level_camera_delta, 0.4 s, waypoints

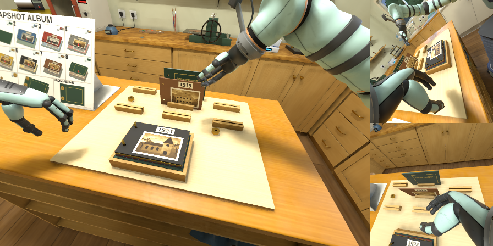R 56 161 363, -82 55 -17, 29 64 71, 28, tips 12 19 104, 20 59 105, 5 60 105. L -281 234 229, 0 100 0, -91 0 -41, 36, tips 13 -15 104, 20 -63 105, 6 -64 105. Base. Head -10 23. Camera 336, 4 66 75, 100 -6 0

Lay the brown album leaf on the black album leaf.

R510494556551493498501t500500500i500500500m500500500 L500500500500500500499t500500500i500500500m500501500 B500500500 E500500
